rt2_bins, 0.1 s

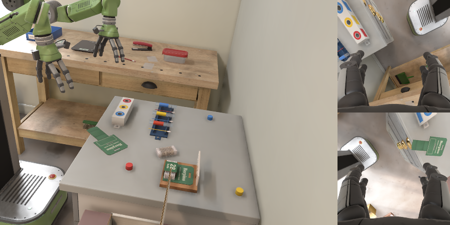R 396 -212 180, 15 3 -99, 85 -52 11, 126, tips 18 -74 147, 18 74 147, -18 74 147, -18 -74 147. L 488 134 178, 4 -15 -99, -87 48 -11, 126, tips 18 74 147, 18 -74 147, -18 -74 147, -18 74 147. Base. Camera 904 -1160 679, -7 87 -50, 98 14 11

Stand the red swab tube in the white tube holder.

0 129 127 127 128 128 128 0 128 128 128 128 128 128 128 128 128 128 128 128 129 127 128 128 128 128 0 128 128 128 128 128 128 128 128 128 128 128 128 140 118 129
